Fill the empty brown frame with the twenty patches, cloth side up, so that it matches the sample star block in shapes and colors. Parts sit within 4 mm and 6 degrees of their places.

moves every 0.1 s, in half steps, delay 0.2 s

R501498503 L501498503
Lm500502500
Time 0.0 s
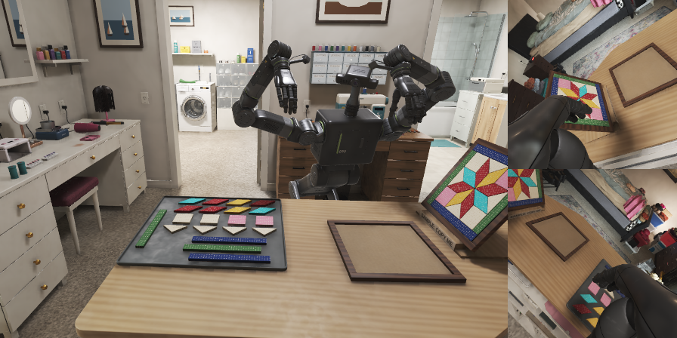C521 R533548540500600500519500402096t515488623i521606624m504606625r487607622l472604602e490562588 L630552522500600500482500598096t515512623i521394624m504394625r487393622l472396602e692531581

Li498500500m500519499r500511501l500502501
Li496500500m500544485r500542494l502524507
R503496503 Li495500500m501555462r502563467l506554496
Lm502541456r503551448l507561468
Li498500500m502517469r502523457l505538455
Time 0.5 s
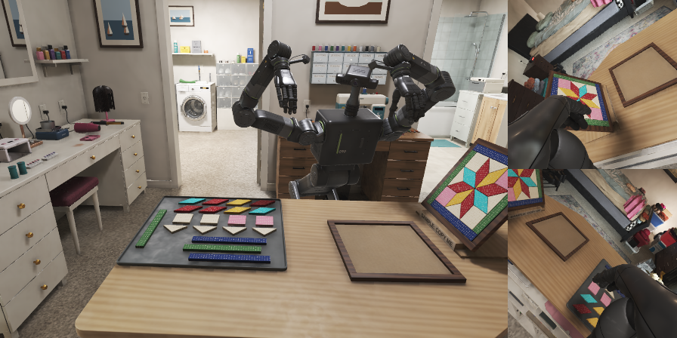C521 R533548540500600500519500402096t515488623i521606624m504606625r487607622l472604602e490562588 L630552522500600500482500598076t515512623i517395624m505448599r488450602l476438605e692531581

Lm501504488l501510466
Lm500501494l500499484
Lm500500496r500500498
R501492504 L503492505r500499496l501500496
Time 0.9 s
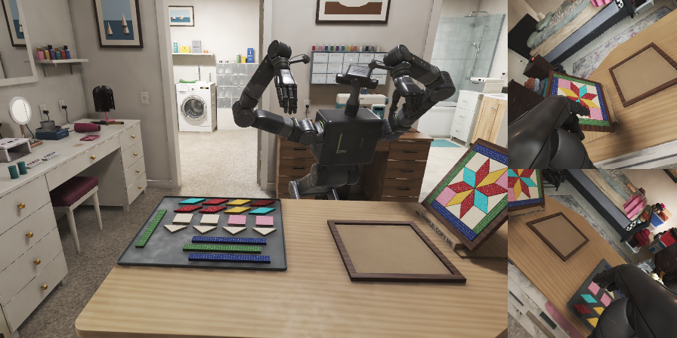C521 R533548540500600500519500402096t515488623i521606624m504606625r487607622l472604602e490562588 L630552522500600500482500598071t515512623i515395624m506457577r490461570l478461562e692531581

R502480507e499488504 L502480507r500500498e498502487
R501466509498500499500e498472506 L501464509498500499500m500500499r500500498e495498482
R501452509e498460506 L501452509r500500499e491488482
R500446506e502454501 L502446507498500499500e487480489
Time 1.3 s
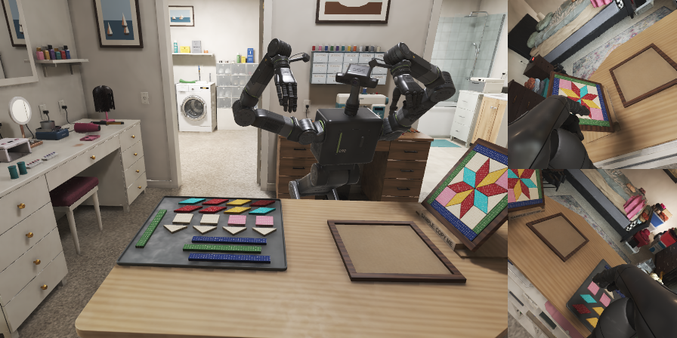C521 R533543541500600499519499402096t515488623i521606624m504606625r487607622l472604602e490559589 L630547523500600500482501598072t515512623i515394624m506456574r490461567l479461559e692531579

R501444503e505452497 L501444504e484476493
R502452501e503458499 L502452501e485474495
R502456501e499460502 L502456501e488472498
R503452503e501456503 L502454501e487468500
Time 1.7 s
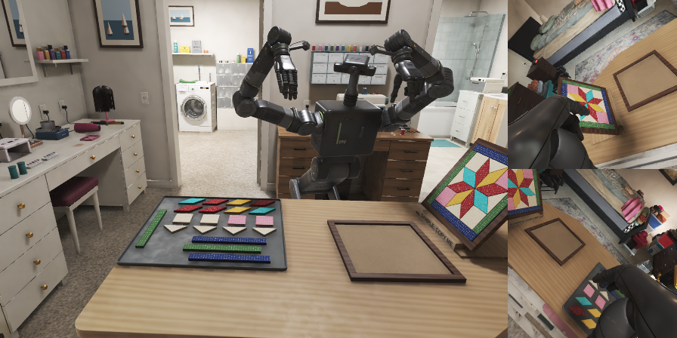C521 R533533541501600500519499402096t515488623i521606624m504606625r487607622l472604602e491549589 L630536523500600499482501598072t515512623i515394624m506456574r490460567l479461559e689526578

R503456503e501460503 L501458503e489470501
R503456503e501462503 L501458503e489472501
R502462501e499466502 L504462501e490474499
R503458499e502462501 L503460499e488474498
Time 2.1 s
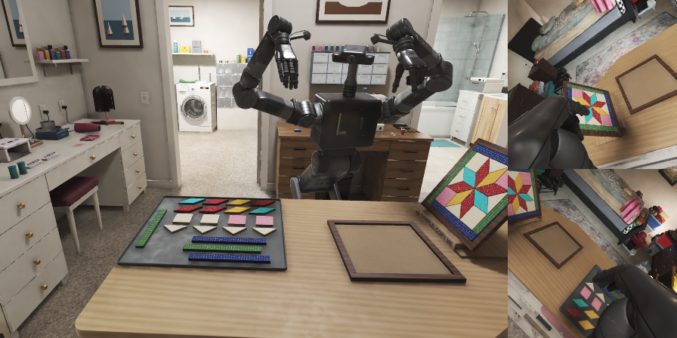C521 R533524542501600499519499402096t515488623i521606624m504606625r487607622l472604602e491540589 L630528523500600499482501598072t515512623i515394624m506456574r490460567l479461559e687520578

R503460499e499464502 L503462499e488474498
R502458501e501462503 L502460501e486474498
R502464501e499466502 L504464501502500501500e489478496
R503464499e499466502 L502466501e487482494
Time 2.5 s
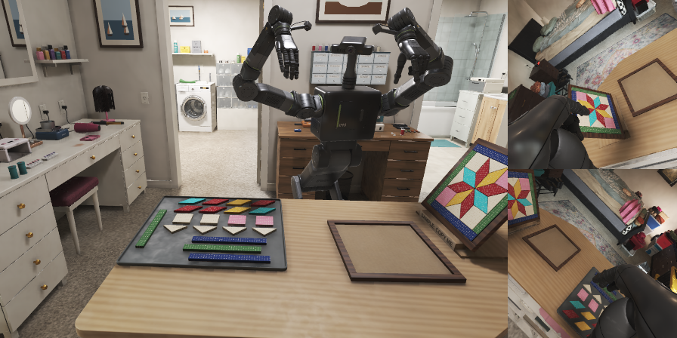C521 R533516541501600500519499402096t515488623i521606624m504606625r487607622l472604602e492532589 L630520523500600499482501598072t515512623i515394624m506456574r490460567l479461559e686515578

R504470499e496468505 L503472499e490486491
R504482499e496480505 L503486499e489500488
Le492506491
R502500501502500501500
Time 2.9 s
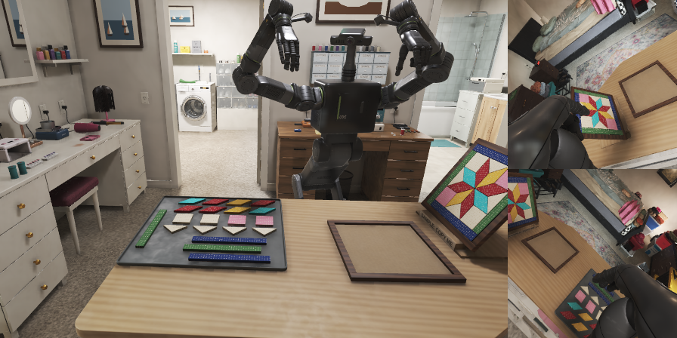C521 R533511541500600499519499402096t515488623i521606624m504606625r487607622l472604602e491526590 L630515522500600500482500598072t515512623i515394624m506456574r490460567l479461559e684512576

hold
hold
L503496503
B501499498
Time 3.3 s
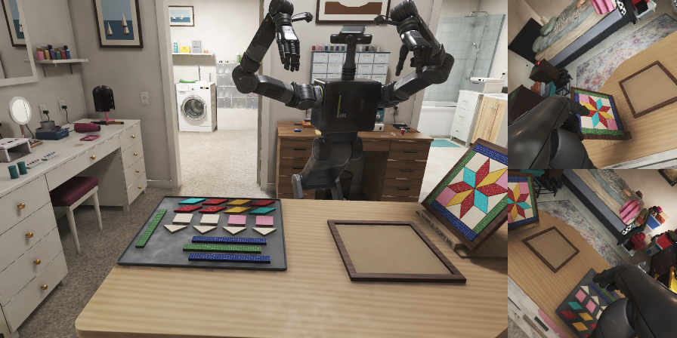C521 R533512540500600500519500402096t515488623i521606624m504606625r487607622l472604602e491526590 L630516522500600500482500598072t515512623i515394624m506456574r490460567l479461559e683513576

B506495491
B512488480
B518481469
B524474459
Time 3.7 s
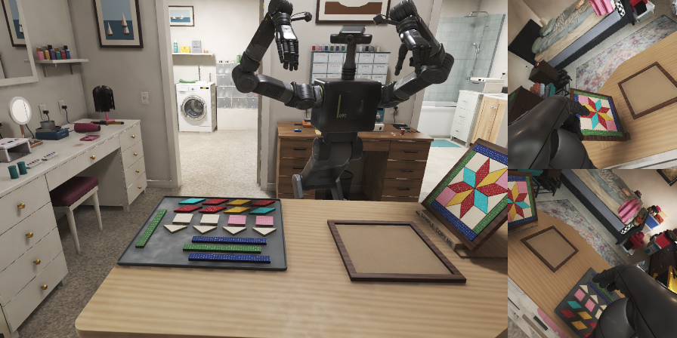C521 R530511541500600500516500401096t515488623i521606624m504606625r487607622l472604602e488526590 L626515520500600500484500599072t515512623i515394624m506456574r490460567l479461559e680513571

B530469450
B534464441
B538459433
B541454427
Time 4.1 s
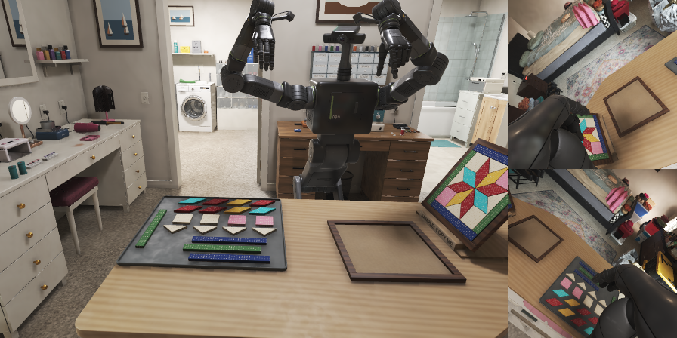C521 R501512540500600500500500400096t515488623i521606624m504606625r487607622l472604602e472526595 L593516503500600500501500600072t515512623i515394624m506456574r490460567l479461559e659513549

B543451423
B545449419
B547448417
B548446416
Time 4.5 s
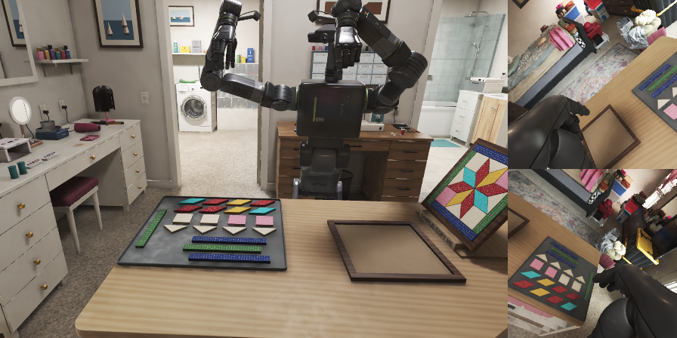C521 R468512545500600500480500402096t515488623i521606624m504606625r487607622l472604602e448526607 L551516492500600500520500598072t515512623i515394624m506456574r490460567l479461559e620513522

B546447418
B545448418
B542453423
B540456429
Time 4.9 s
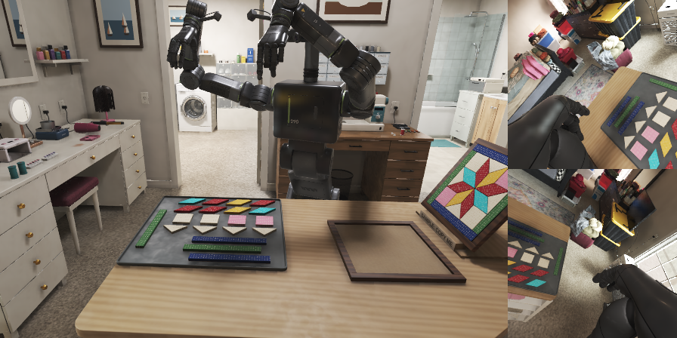C521 R429512560501600500457501410096t515488623i521606624m504606625r487607622l472604602e425526626 L497516489500600500543500590072t515512623i515394624m506456574r490460567l479461559e572513501

R512494502499500502500 B538459435
B534464442
B528470451
B524475459
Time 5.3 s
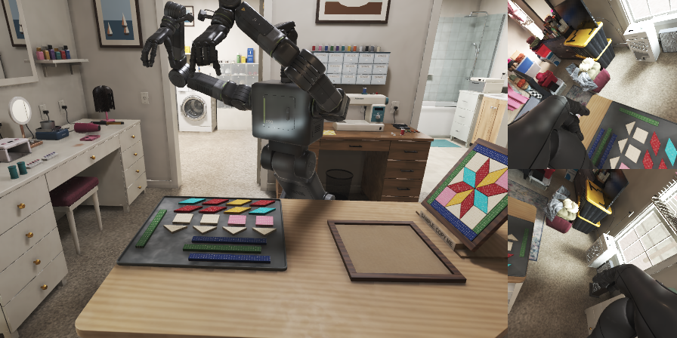C521 R403512579500600500441500419096t515488623i521606624m504606625r487607622l472604602e411526644 L455516496500600500559500580072t515512623i515394624m506456574r490460567l479461559e532513494

B517482470
B512488480
hold
hold
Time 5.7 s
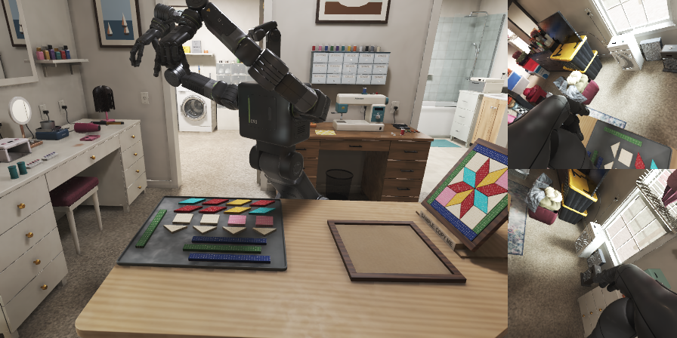C521 R391512591500600500433500425096t515488623i521606624m504606625r487607622l472604602e405526654 L435516503501600500567500574072t515512623i515394624m506456574r490460567l479461559e511513493

hold
hold
hold
R495500503
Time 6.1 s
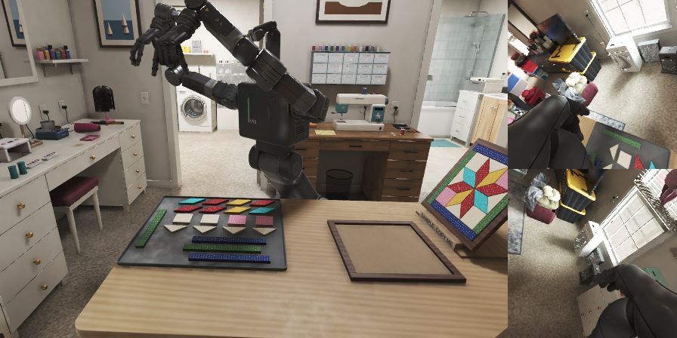C521 R392511590500600500433500425096t515488623i521606624m504606625r487607622l472604602e405526654 L436515502500600500567500574072t515512623i515394624m506456574r490460567l479461559e510513493

hold
hold
hold
hold
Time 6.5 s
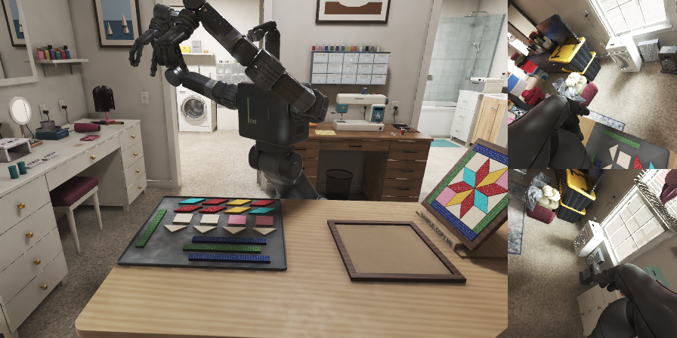C521 R390512591500600500433500426096t515488623i521606624m504606625r487607622l472604602e405526654 L435516503500600500567500574072t515512623i515394624m506456574r490460567l479461559e510513493

hold
L506508496500498500500t500495501i500504501
L513520487500496500500t500490502i500510502e516504484
L525540475500492500500t500489501i500512501e536510466
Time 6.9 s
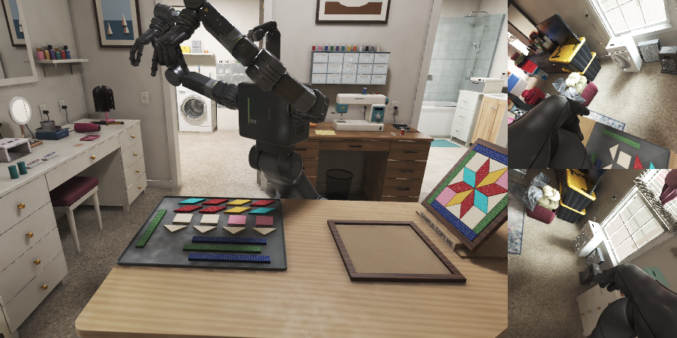C521 R391512591500600500433500425096t515488623i521606624m504606625r487607622l472604602e405526654 L436516503500600500567500575070t515511623i515396624m506456574r490460567l479461559e510513493

L535558463500488500500t500489500i500513496e552508456
L543576453500486500500t500490494i500511491e564508451
L546586448500484500500t500489488i500512484e574504455
L550594445502482501500t501488483i501511486e576502460
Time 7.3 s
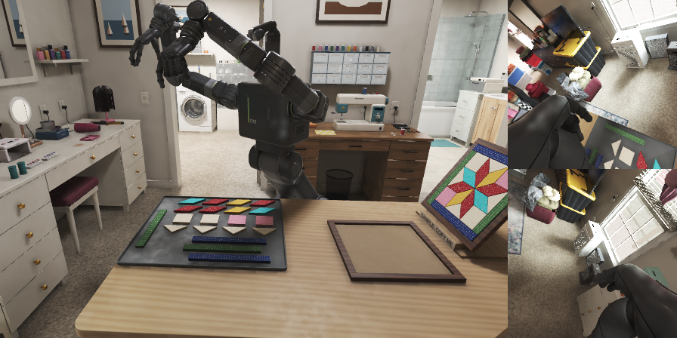C521 R391512591500600500433500425096t515488623i521606624m504606625r487607622l472604602e405526654 L441528496500600499561500579046t515496624i516414621m506456574r490460567l479461559e520515484

L547592446502482501500t501490487i501510492e565518462
L547590446500482500500t501489493i501510498
L547594446500482500500t500490498i501511500
L550594445500482500500t501489499i502512500
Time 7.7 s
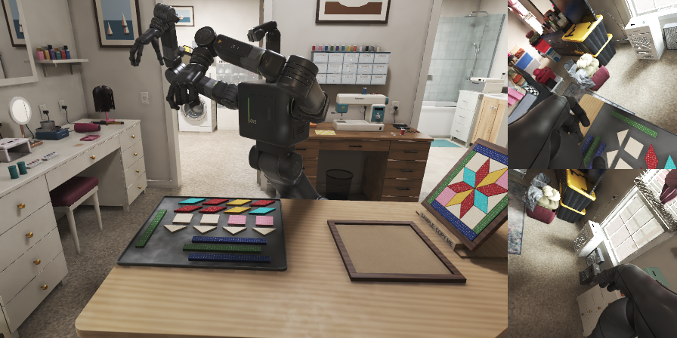C521 R391512591500600500433500425096t515488623i521606624m504606625r487607622l472604602e405526654 L452550483500600500549500587022t517480607i517429608m506456574r490460567l479461559e534519476

L550592445500482500500i501506500
L548590444500482500500t501495500i501505500e547542478
L547592446500482500500t500494500
L547592446500482500500t499502499i500505498r500499499
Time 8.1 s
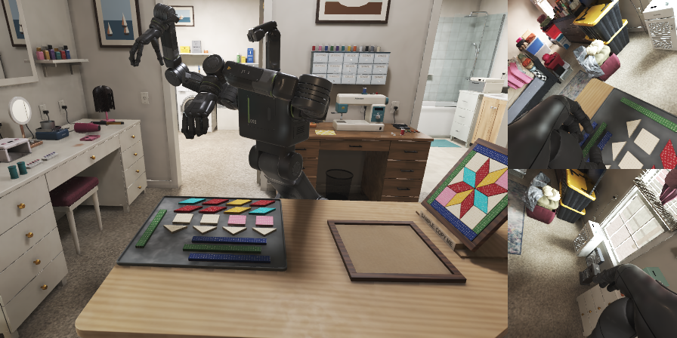C521 R391512591500600500433500425096t515488623i521606624m504606625r487607622l472604602e405526654 L460567473500600500538500592009t518471606i518438608m506456574r490460567l479461559e544530469

L549594447500482500500t500502500i500500499
L550592445500482500500t500498500
L550592445500482500500t501496499i501503499m500500499r500500499l500500499
L548592444500482500500t500499500i499500501m500500501r500501500l500500501
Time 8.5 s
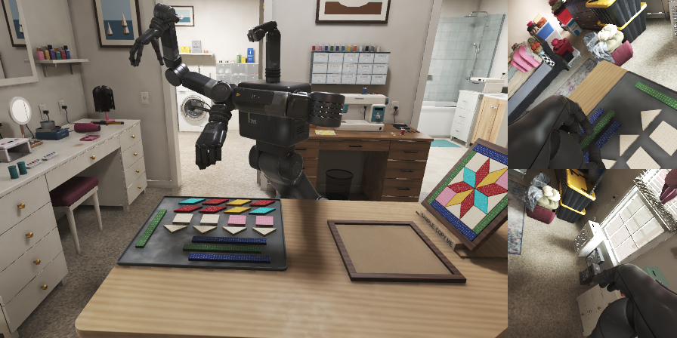C521 R391512591500600500433500425096t515488623i521606624m504606625r487607622l472604602e405526654 L470587462500600500526500596007t517470607i518440607m506456574r490460566l479461559e554540466

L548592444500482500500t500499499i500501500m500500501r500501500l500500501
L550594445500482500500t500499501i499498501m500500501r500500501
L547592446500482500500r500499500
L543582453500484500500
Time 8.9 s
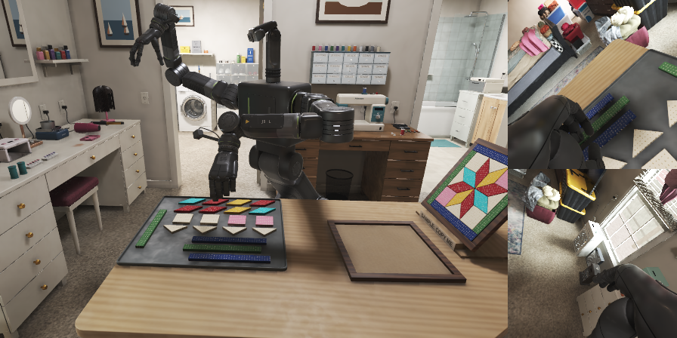C521 R391512591500600500433500426096t515488623i521606624m504606625r487607622l472604602e405526654 L479606450500600500514500599004t518467606i518441608m506457575r490460566l479461560e562550466

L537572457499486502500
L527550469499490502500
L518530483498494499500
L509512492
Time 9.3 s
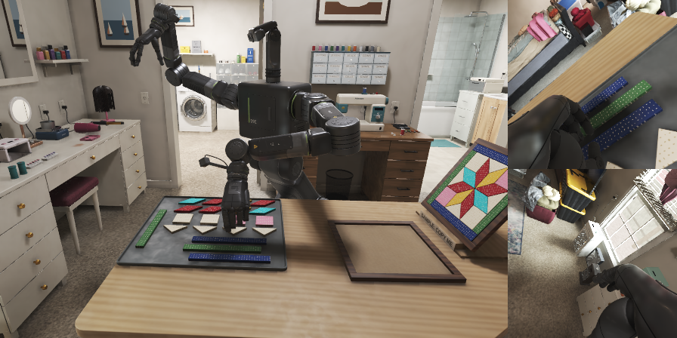C521 R391512591500600500433500426096t515488623i521606624m504606625r487607622l472604602e405526654 L487622441500600501503499600003t518466607i518440608m506457575r490460566l479461560e566557466

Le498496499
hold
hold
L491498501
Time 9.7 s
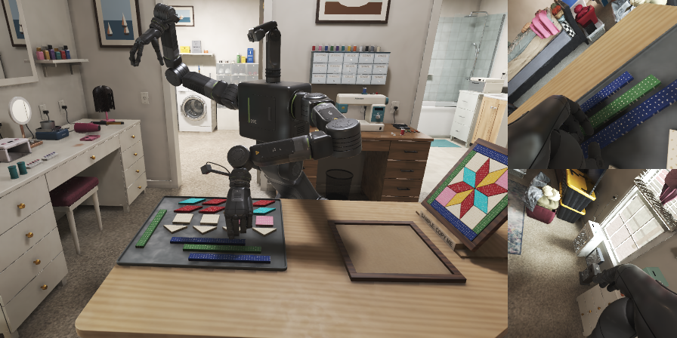C521 R391512591500600500433500426096t515488623i521606624m504606625r487607622l472604602e405526654 L488623440500600500503500600003t518466607i518440608m506457575r490460566l479461560e566557466

L481500500
L460500500
L441502500
L424502501
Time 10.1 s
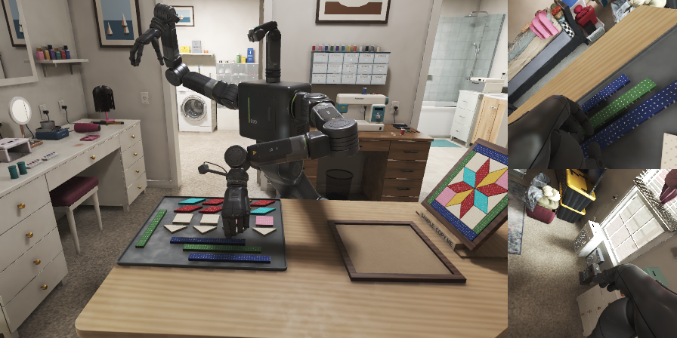C521 R391512591500600500433500425096t515488623i521606624m504606625r487607622l472604602e405526654 L483623440500600500503500600003t518466607i518440608m506457575r490460566l479461560e562558466

L416504500
L410502500501500503500e410504513
L411502501e410502517
L420500499499500502500
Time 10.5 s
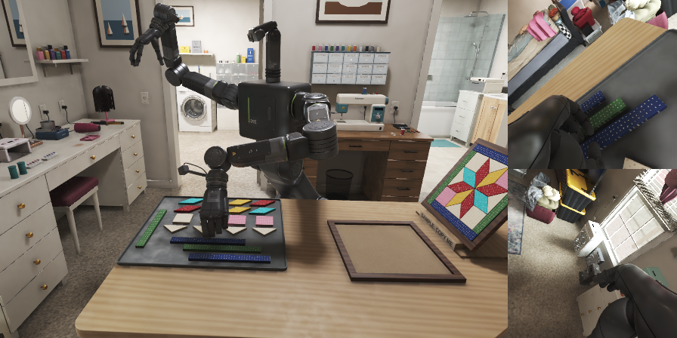C521 R391512591500600500433500425096t515488623i521606624m504606625r487607622l472604602e405526654 L464624440500600501503499600003t518466607i518440608m506457575r490460566l479461560e545559467

L432502501
L452500499
L473500500
L490506499
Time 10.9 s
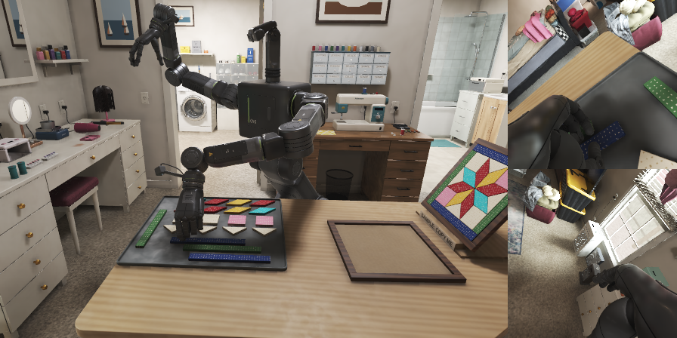C521 R390512591500600500433500426096t515488623i521606624m504606625r487607622l472604602e405526654 L451625440500600501503499600003t518466607i518440608m506457575r490460566l479461560e530560472

L498512499
L502514501
L502512501
L502510501
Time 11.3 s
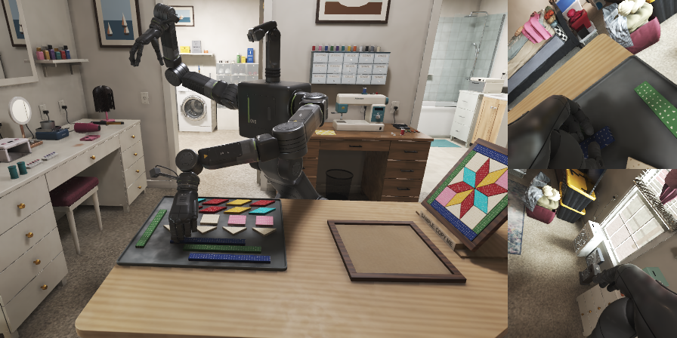C521 R391512591500600500433500425096t515488623i521606624m504606625r487607622l472604602e405526654 L450627440500600501503499600003t518466607i518440608m506457575r490460566l479461560e529562473

L502510501
hold
Li500499501
hold
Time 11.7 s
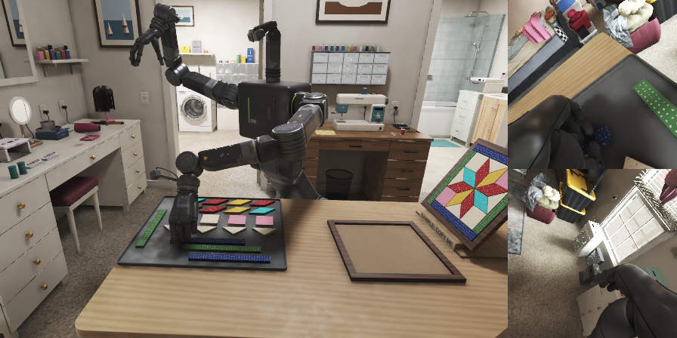C521 R391512591500600500433500426096t515488623i521606624m504606625r487607622l472604602e405526654 L450628440499600500503500600003t518466606i518440607m506456575r490460566l479461560e528563473

Lt500501500
hold
L504500499t500501501
L504490501t500504501i499495502
Lt499510502i498488502
L503492499i498489500
Lt499505500i499495499
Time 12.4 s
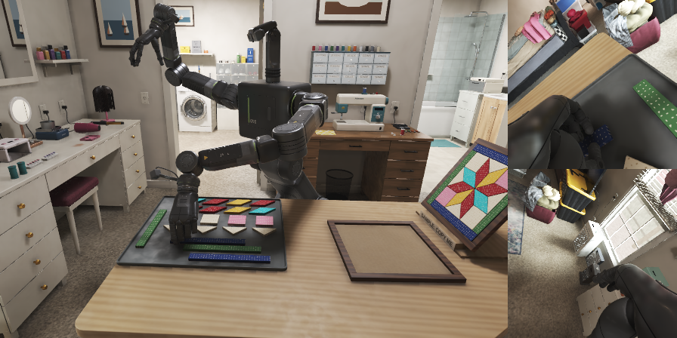C521 R391512591500600500433500426096t515488623i521606624m504606625r487607622l472604602e405526654 L450627440500600500503500600010t517471607i518435609m506456575r490460566l479461560e529562473

Lt500501499i500501499
hold
hold
L500502500
L500504500
